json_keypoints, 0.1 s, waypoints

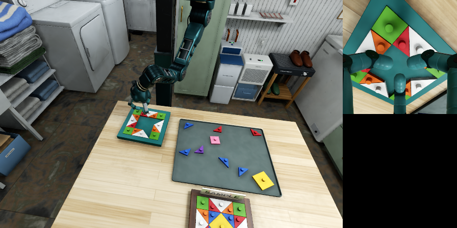R -182 -455 74, 0 0 -100, 100 8 0, 24, tips 0 -20 136, 18 10 136, -18 10 136. Base. Camera 15 -1083 732, -5 68 -73, 99 10 4
{"arm": {"points": [-182.4, -455.3, 194.0, -204.2, -457.0, 74.0, -160.5, -453.7, 74.0], "thumb": [0.0, -20.0, 136.0], "index": [17.5, 10.1, 136.0], "middle": [-17.7, 10.2, 136.0]}, "base": [0.0, 0.0, 0.000]}

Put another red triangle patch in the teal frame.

{"arm": {"points": [-169.9, -470.7, 195.6, -191.6, -467.1, 75.6, -148.4, -474.8, 75.6], "index": [17.6, 10.3, 135.9], "middle": [-17.7, 10.4, 135.9]}, "base": [-0.3, 0.0, 0.001]}
